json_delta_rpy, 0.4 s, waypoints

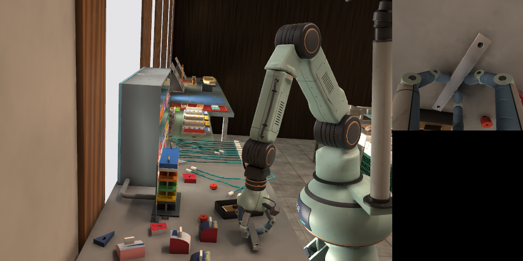R 273 244 13, -1 0 -100, 100 1 -1, 27, tips 0 -23 132, 18 11 132, -17 11 132. Base. Camera 468 1254 577, -1 -97 -25, -100 0 7

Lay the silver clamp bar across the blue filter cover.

{"arm": {"position": {"x": 59.1, "y": -41.1, "z": 86.6}, "rotation": {"roll": 0.2, "pitch": 0.6, "yaw": 0.1}, "grip": 0.09, "thumb": {"thumb_x": 0.0, "thumb_y": 5.2, "thumb_z": -2.3}, "index": {"index_x": -1.0, "index_y": -5.0, "index_z": -2.0}, "middle": {"middle_x": 1.0, "middle_y": -5.0, "middle_z": -2.0}}, "base": {"forward": -0.1, "left": -0.2, "turn_left": 0.0}}
